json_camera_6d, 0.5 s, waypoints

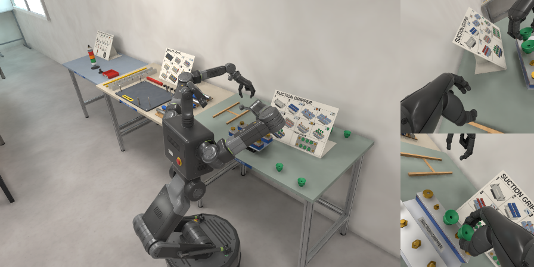R 373 -42 1947, 12 82 56, 47 -54 70, 25, tips 15 26 124, 23 66 125, 6 65 125, -10 42 56, -22 42 51. L 314 -255 2172, 11 83 55, -97 -4 26, 47, tips 15 -16 124, 24 -77 125, 6 -77 125, -10 -41 66, -22 -40 59. Base. Camera 2066, -11 -83 -55
{"right": {"position": [0.373, -0.042, 1.947], "rotation": [-0.874, -0.182, 0.450, 0.471, -0.541, 0.697], "gripper": 0.025, "thumb": [0.015, 0.026, 0.124], "index": [0.023, 0.066, 0.125], "middle": [0.006, 0.065, 0.125], "ring": [-0.010, 0.042, 0.056], "little": [-0.022, 0.042, 0.051]}, "left": {"position": [0.314, -0.255, 2.172], "rotation": [-0.237, 0.555, -0.797, -0.965, -0.041, 0.258], "gripper": 0.047, "thumb": [0.015, -0.016, 0.124], "index": [0.024, -0.077, 0.125], "middle": [0.006, -0.077, 0.125], "ring": [-0.010, -0.041, 0.066], "little": [-0.022, -0.040, 0.059]}, "base": [0.000, 0.000, 0.000]}

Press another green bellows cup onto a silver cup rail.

{"right": {"position": [0.373, -0.034, 1.952], "rotation": [-0.874, -0.181, 0.450, 0.471, -0.541, 0.697], "gripper": 0.010, "thumb": [0.016, 0.033, 0.122], "index": [0.023, 0.062, 0.124], "middle": [0.006, 0.062, 0.123], "ring": [-0.011, 0.042, 0.057], "little": [-0.022, 0.042, 0.051]}, "left": {"position": [0.314, -0.255, 2.172], "rotation": [-0.237, 0.556, -0.797, -0.965, -0.042, 0.258], "gripper": 0.047, "thumb": [0.016, -0.016, 0.124], "index": [0.024, -0.078, 0.125], "middle": [0.006, -0.077, 0.125], "ring": [-0.010, -0.041, 0.066], "little": [-0.022, -0.040, 0.060]}, "base": [0.000, 0.000, 0.000]}
